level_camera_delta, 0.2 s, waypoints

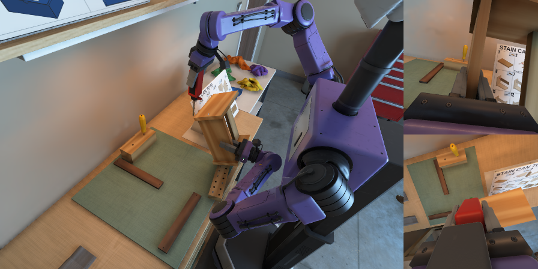R 10 410 704, -22 97 13, 52 0 85, 46. L 155 665 638, -90 -1 43, 43 1 90, 20. Base. Camera 874, 6 70 71, 100 -9 0

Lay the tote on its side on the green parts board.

R501498498500500501490 L500498500501499501480 B503500486
